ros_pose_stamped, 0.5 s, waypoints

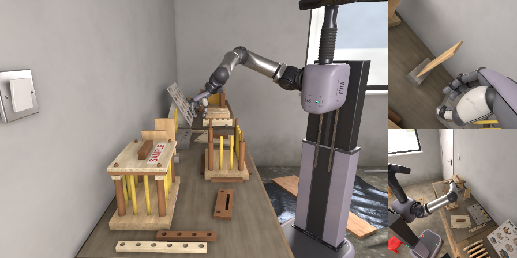R 560 -289 225, -2 -3 -100, 73 -69 1, 20, tips 12 23 105, 20 55 106, 5 56 105, -8 34 55. Base. Camera 1243 582 483, -57 -77 -28, -80 60 -2
pose: {position: {x: 0.5602, y: -0.2891, z: 0.2250}, orientation: {x: 0.918, y: 0.396, z: -0.018, w: 0.011}}
gripper: {position: 0.0202}
thumb: {thumb_x: 0.0125, thumb_y: 0.0229, thumb_z: 0.1047}
index: {index_x: 0.0203, index_y: 0.0555, index_z: 0.1057}
middle: {middle_x: 0.0051, middle_y: 0.0559, middle_z: 0.1051}
ring: {ring_x: -0.0085, ring_y: 0.0338, ring_z: 0.0551}
base: {forward: 0.0000, left: 0.0000, turn_left: 0.000}

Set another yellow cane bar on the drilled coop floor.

pose: {position: {x: 0.5070, y: -0.4989, z: 0.2278}, orientation: {x: 0.942, y: 0.335, z: -0.007, w: 0.005}}
gripper: {position: 0.0201}
thumb: {thumb_x: 0.0126, thumb_y: 0.0228, thumb_z: 0.1047}
middle: {middle_x: 0.0051, middle_y: 0.0556, middle_z: 0.1059}
ring: {ring_x: -0.0084, ring_y: 0.0338, ring_z: 0.0552}
base: {forward: 0.0001, left: -0.0002, turn_left: 0.000}
